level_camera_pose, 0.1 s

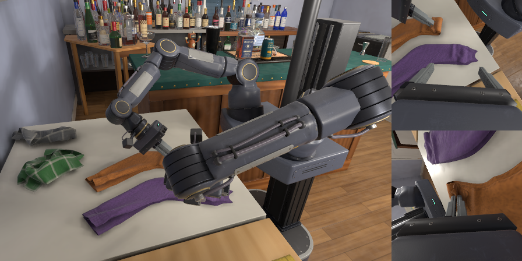R -56 492 696, 76 65 -10, -64 76 9, 3. L 26 421 467, 12 74 66, 98 0 -18, 110. Base. Camera 1301, 2 49 87, 100 -4 0
R486623424576565490436576509003 L507605367512574566598500482110 B500500500

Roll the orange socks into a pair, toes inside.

R486622424576565490436576509015
